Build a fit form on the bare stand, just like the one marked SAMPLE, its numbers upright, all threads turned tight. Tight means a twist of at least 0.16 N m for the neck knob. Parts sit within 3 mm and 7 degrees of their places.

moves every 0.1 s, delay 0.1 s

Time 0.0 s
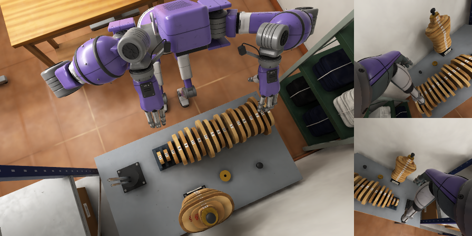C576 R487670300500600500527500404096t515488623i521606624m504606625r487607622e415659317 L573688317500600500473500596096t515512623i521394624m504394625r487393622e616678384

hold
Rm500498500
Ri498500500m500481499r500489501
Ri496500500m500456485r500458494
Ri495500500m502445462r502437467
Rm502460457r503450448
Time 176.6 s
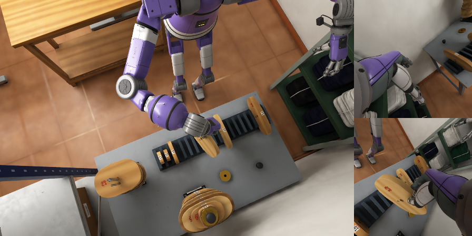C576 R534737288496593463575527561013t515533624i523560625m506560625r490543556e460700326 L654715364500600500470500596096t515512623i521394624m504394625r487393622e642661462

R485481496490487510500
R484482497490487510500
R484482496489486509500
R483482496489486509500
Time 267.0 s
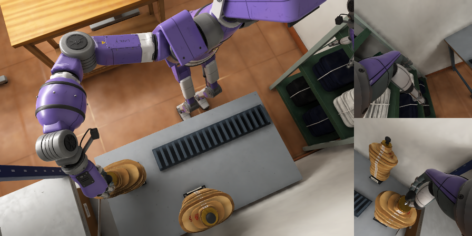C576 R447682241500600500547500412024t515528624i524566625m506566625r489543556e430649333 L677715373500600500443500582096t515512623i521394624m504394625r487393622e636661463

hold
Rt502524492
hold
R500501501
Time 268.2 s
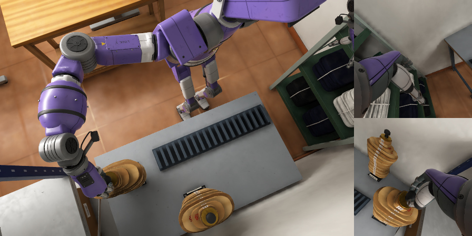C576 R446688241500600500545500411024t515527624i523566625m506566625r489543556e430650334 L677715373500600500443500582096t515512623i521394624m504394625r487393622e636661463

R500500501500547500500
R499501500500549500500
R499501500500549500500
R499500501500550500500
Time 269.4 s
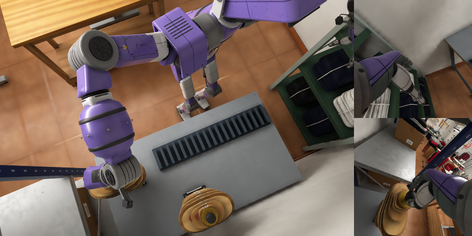C576 R446688241500600500400500493024t515527624i523566625m506565625r489543556e453621314 L677715373500600500443500582096t515512623i521394624m504394625r487393622e636661463

hold
hold
R499500501500501500500t501520494i499491498m500491497
R499500501500499500500t500507498i500497499m500497499
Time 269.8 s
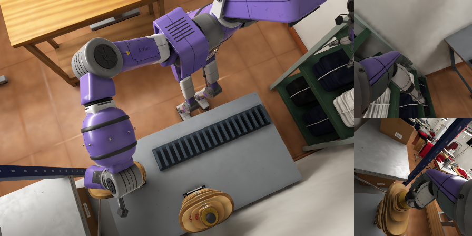C576 R446688241500600500400500505024t515527624i523566625m506565625r489543556e455621312 L677715373500600500443500582096t515512623i521394624m504394625r487393622e636661463

R498500501501479499500t500499500i500501500m500501500
R498501501501456499500t500499500m500501500
R499500501500444499500t500499500i500502500m500502500e472503546
R500500500499441499500t499499500i500503500m500503500
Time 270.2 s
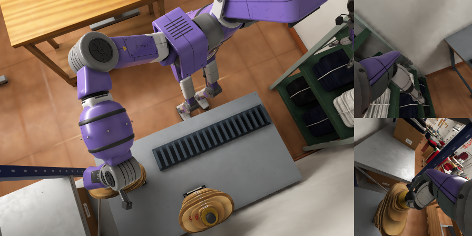C576 R445688241500600501403500477028t516524625i524567625m506566625r489543556e450622318 L677715373500600500443500582096t515512623i521394624m504394625r487393622e636661463

R501500499499442500500t499495500i500506500m500506500r500499502
R501501499500443500500t499494500i500507500m500507500r500499505
R500500500500447500500t500496500i500504500r501497506
R500500499499449499500r501498506
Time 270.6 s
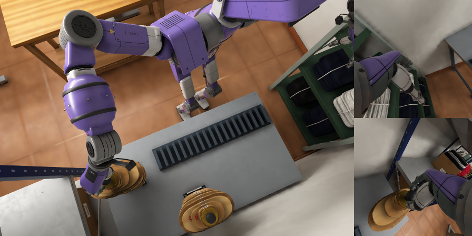C576 R445688241500600501450500413038t515520625i524573625m506572625r489542558e439628335 L677715373500600500443500582096t515512623i521394624m504394625r487393622e636661463

R500500499499451500500r500499505
R501500499500449500500
R501500500500449501500t500506500i500497500m500496500r500500502
R501500500500445500500i500492500m500492500
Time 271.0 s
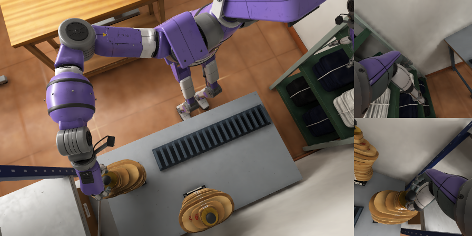C576 R445688241500600500518500402041t515519625i524574625m506574625r490540565e431643338 L677715373500600500443500582096t515512623i521394624m504394625r487393622e636661463

R500500500500442501500i500491500m500496500
R501500500500442501500t500505500i500496500m500495500r500500501
R501500500500448501500t500504500i500497500m500496500
R501501501501467500500t500510498i499496499m500496499r500500499
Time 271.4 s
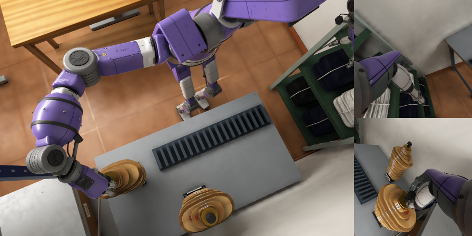C576 R446688241500600499583500445028t516525625i524567625m506568625r490540566e432657322 L677715373500600500443500582096t515512623i521394624m504394625r487393622e636661463

R500502500501493501500t501526491i498489497m500490496r500500497
R499501500501524501500t503538484i498484494m500485493
R499501500501547501500t502534486i498486495m500486494r500500497
R499501500500557500500i498484495m499485494r500500497
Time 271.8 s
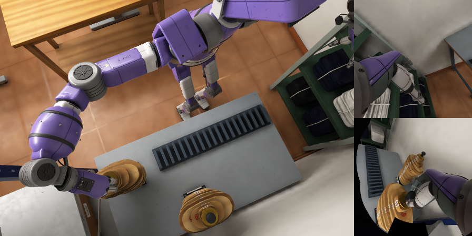C576 R446688241500600500591500458023t517527624i524564625m506565625r490540564e434658317 L677715373500600500443500582096t515512623i521394624m504394625r487393622e636661463

R499501500500558500500t502530489i498486496m499486495
R499501500500555501500t501525491i498488497m500489496r500500497
R499501500500553501500t500519494i498491497m500491497
R499501500500550500500t500514496i498493498m500493498r500501497
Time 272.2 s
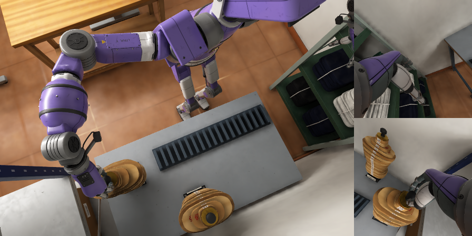C576 R446688241500600500533500406023t516528624i524565625m506566625r490540560e430646336 L677715373500600500443500582096t515512623i521394624m504394625r487393622e636661463

R498501500500550500500t500511497i499495498m500495498e522454499
R498501501500551501500t500510498i499495499r500501498
R498501501500553501500t501511497i499494499m500494498r500501499
R498501501500556501500t501517495i498491498m500491497r500501499
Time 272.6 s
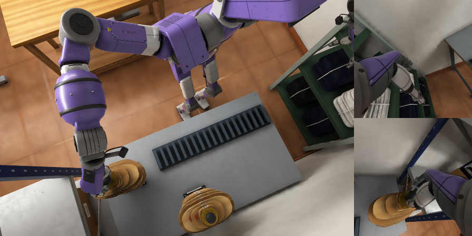C576 R446688241501600500464500407025t516527624i524565625m506567625r490541557e438628337 L677715373500600500443500582096t515512623i521394624m504394625r487393622e636661463

R498501501501557501500t501521493i498488496m499489496r500502499
R498501501501558500500t501522493
R498501502501559500500e531495453
R499501503501548501500t501512497i499494499m500494498
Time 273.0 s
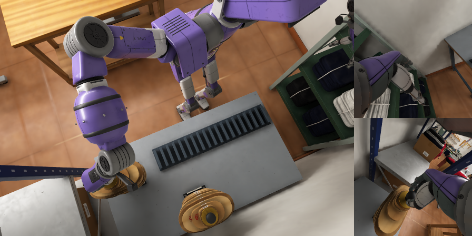C576 R446688240501600500408500462023t516527624i524564625m506566625r490543556e451619322 L677715373500600500443500582096t515512623i521394624m504394625r487393622e636661463

R499501503501529501500t500501500i500500501m501500500r500499500
R499501502501501500500t500499500i500501500m501502500
R499501502501471500500t500499500i500502500m500502500
R499501501500450500500t499499499i500503499m500503500
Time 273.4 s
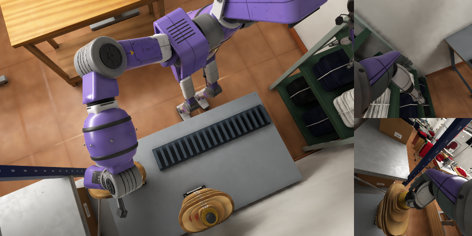C576 R445688241500600500400500503027t517525625i525566626m506566625r490543556e457619312 L677715373500600500443500582096t515512623i521394624m504394625r487393622e636661463

R500500501500442500500t499499500i500503500m500503500e470505547
R500500500500442500500t498494500i500507500m500506500r500499503
R500500499500442500500t499495500i499506500r500499505
R501501499500445500500t499497500m500504501r500499505
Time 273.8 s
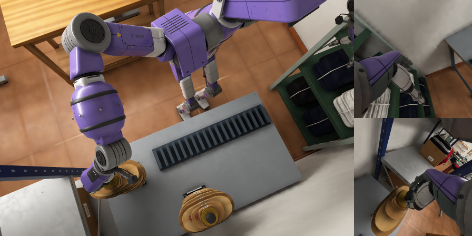C576 R445688241500600500426500433034t516522625i525570625m506571625r490542557e445621329 L677715373500600500443500582096t515512623i521394624m504394625r487393622e636661463

R500500500500448500500r500499506
R500499500500451500500t499500500r500499505
R500500500500452500500
R500500499500452500500r500500502
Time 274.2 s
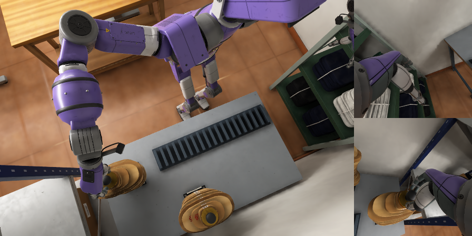C576 R445688241500600500491500400041t516519624i524574625m506575626r490540564e434635339 L677715373500600500443500582096t515512623i521394624m504394625r487393622e636661463

R500500499500448500500t500506500i500496501m500494500
R501500500500445501500t500505500i500491501
R501500500500442501500t500505500i500495500m500494500
R501500500500441501500t500504500i500494500m500495500
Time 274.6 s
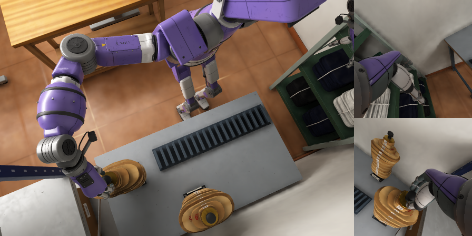C576 R446688241500600500559500419033t515523624i524570626m506570626r490540566e430652331 L677715373500600500443500582096t515512623i521394624m504394625r487393622e636661463

R501501500500453500500t500504500
R500502501500473500500t500507498i500495499m500496498
R499501501501503501500t501523492i499489496m500490495r500500497
R499501500501533502500t502535486i498484494m499485493
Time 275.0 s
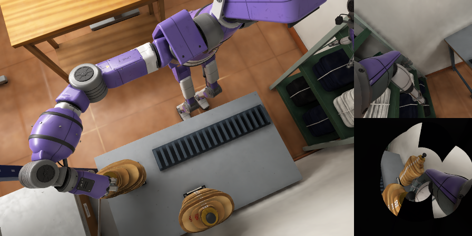C576 R446688241501600499596498471026t516524625i524565626m506566625r490540566e436660313 L677715373500600500443500582096t515512623i521394624m504394625r487393622e636661463

R499500500501551501500t502532488i498486495m499487494r500500497
R499500500500557500500t503532488i497484495m499485494r500500497
R499500500500558500500t503530489i497485495m500485494
R498500500499554500500t503526491i497487496m500488496r500500497
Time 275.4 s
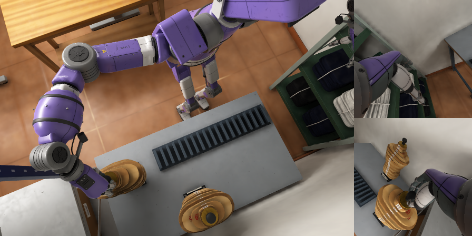C576 R446688241500600501562501421023t515527624i524564625m506565624r490540562e430652330 L677715373500600500443500582096t515512623i521394624m504394625r487393622e636661463

R498500500499551501500t502520494i498490497m500491497r500501497
R498500501500550501500t502515496i499492498m500493498
R498500501500549501500t501511497i499494498m500495498r500501497
R498500501500551501500t501508499i499495499m500495499
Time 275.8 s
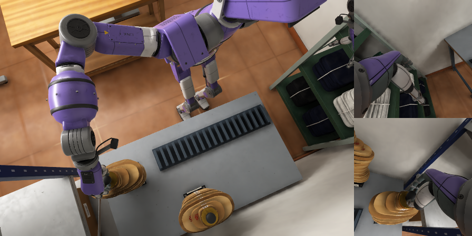C576 R446688241501600500493500400024t516527624i524565626m506566625r490541559e435634338 L677715373500600500443500582096t515512623i521394624m504394625r487393622e636661463

R499501501500552501500i498494498m500494498r500501498e525471475
R499501501500554501500t501515496i498491497m499491497e520486467
R498501501500557501500t501516495i498489496m499490496r500501500
R498500502501559501500t501515496i498490497m500491497
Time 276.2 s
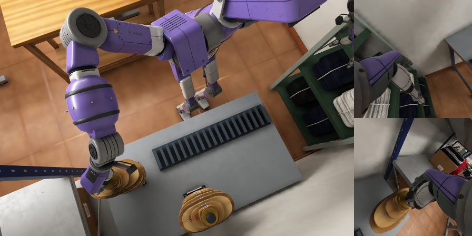C576 R446688241501600500429500430024t516527624i524565625m506566625r490542556e445621330 L677715373500600500443500582096t515512623i521394624m504394625r487393622e636661463

R499500502501559501500t500517495r500501500
R499500502501544501500t500522493i498488496m500490496
R500500502500522501500
R500500502500507501500
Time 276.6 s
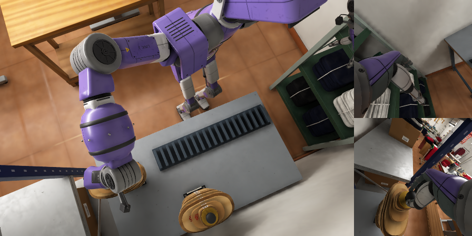C576 R445688241500600500400500499024t517526624i524565625m507565625r490543556e455620313 L677715373500600500443500582096t515512623i521394624m504394625r487393622e636661463

hold
R499500502
Rt501520494i498489497m499490497
R499500502501500500500t500510498i499495499m500495499
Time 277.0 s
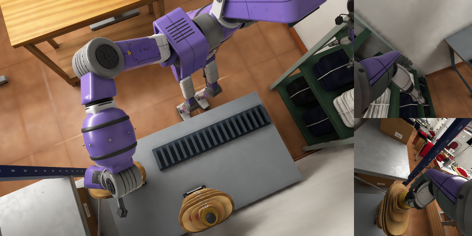C576 R445688241500600499400500505024t517527624i524564625m507565625r490543556e456621312 L677715373500600500443500582096t515512623i521394624m504394625r487393622e636661463

R499500502501502500500t500499500i500501500m501500500
R499501502501488500500m500501500e496497509
R499501501500464501500t499499500i500502500m500502500
R500500501500447500500t499499500i500502500m500503500
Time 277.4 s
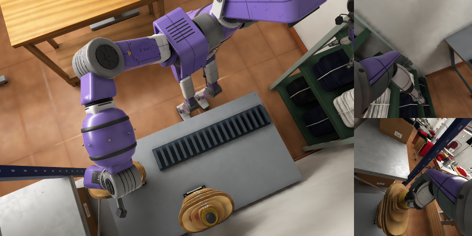C576 R445689241501600500400501501027t518524625i524566625m507566625r490543556e455620312 L677715373500600500443500582096t515512623i521394624m504394625r487393622e636661463

R500500500500442500500t499498500i500503500m500504500e471507546
R500500499500442500500t499494500i500508500m500507500r500498504
R501500499500443500500t499495500i499507500r500499505
R501499500499445500500t499497500r500499505
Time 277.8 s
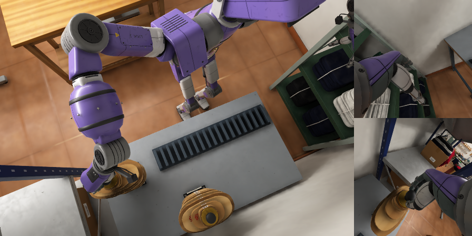C576 R445689241501600501428501431034t517521625i524570625m507571625r490543557e444623330 L677715373500600500443500582096t515512623i521394624m504394625r487393622e636661463

R500499500499448500500i500501500r500499505
R499500500500450500500t499500500r500499504
R500500499500451501500r500499504
R500500499500451501500t499502500i500499500m500499500
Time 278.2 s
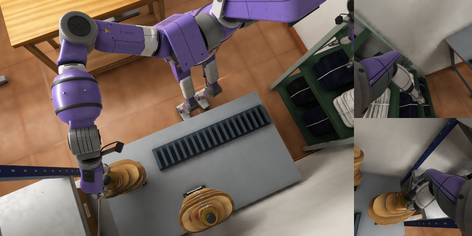C576 R445688241501600500494500400042t516518625i524575625m507574625r490541564e433637339 L677715373500600500443500582096t515512623i521394624m504394625r487393622e636661463

R500500500500448501500t500506500i500495500m500495500
R501500500500445500500
R501500500500442500500t500505500i500495500m500495500
R501500500500443501500t500505500i500495500m500495500
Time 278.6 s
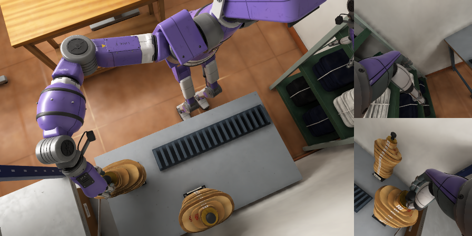C576 R446688241500600500563500422033t515523625i524571625m507570625r490541566e430653330 L677715373500600500443500582096t515512623i521394624m504394625r487393622e636661463

R501501500500457501500t500502500i500497500m500498500
R500502500501478501500t501512497i499495499m499496498r500500499
R499501500501509501500t501528490i498489496m499489495r500500497
R499501500501537501500t503538483i498484494m499484493
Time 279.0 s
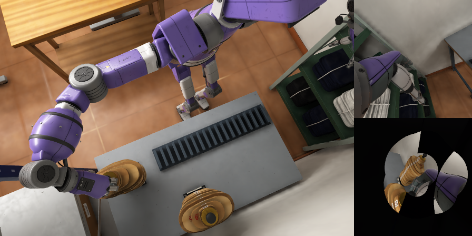C576 R446688241501600499596499471027t517525625i524566625m506566625r490541566e436660313 L677715373500600500443500582096t515512623i521394624m504394625r487393622e636661463

R500500500500554501500r500500497
R500500500500559500500t502537484i497483494m499482493r500500497
R500500500500557500500t502535485m499483493
R499500500500554500500t502531487i497485495m500485494r500500497
